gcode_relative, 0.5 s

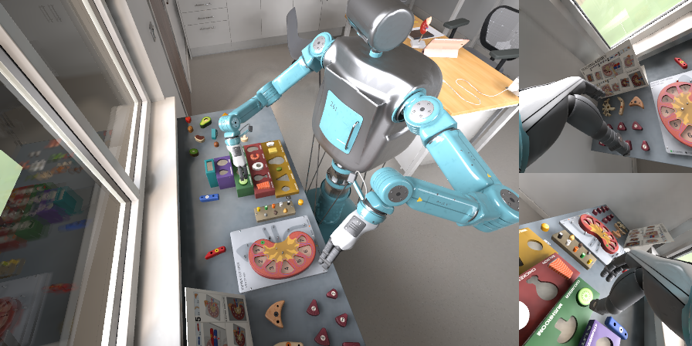R 514 -114 150, 0 0 -100, 26 97 0, 50, tips 15 14 124, 24 79 126, 6 79 125. L 460 408 372, 0 -1 -100, -96 -26 0, 96, tips 15 12 123, 21 -106 124, 4 -106 125. Base. Camera 740 549 1032, -26 -55 -79, -88 47 -4

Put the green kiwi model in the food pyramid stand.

T1 G91 G1 X0.5 Y-0.6 Z0.1 A0.0 B0.0 C0.0 S51.0
M100 (base) -41.3 -87.4 7.5
